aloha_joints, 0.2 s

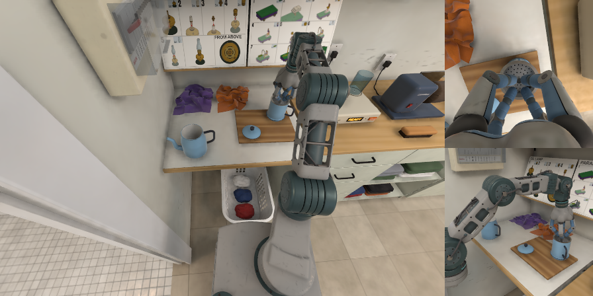R joints 15 -13 39 58 2 72 136, 753 -61 154, 20 -2 -98, -75 -65 -14, 19, tips 0 -19 157, 18 0 157, 0 19 158, -18 0 157. Torso joints 595. Base. Camera 14 170 679, 60 5 -80, 8 -100 0
[0.260, -0.234, 0.678, 1.009, 0.033, 1.254, 2.377, 0.12, 0.000, -0.019, 0.157, 0.018, 0.000, 0.157, 0.000, 0.019, 0.158, -0.018, 0.000, 0.157, 0.595, 0.000, 0.000, 0.000]

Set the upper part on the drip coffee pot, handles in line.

[0.325, -0.322, 0.532, 1.208, 0.034, 1.097, 2.401, 0.12, 0.000, -0.018, 0.158, 0.019, 0.000, 0.157, 0.000, 0.019, 0.158, -0.019, 0.000, 0.157, 0.595, 0.000, 0.000, 0.000]
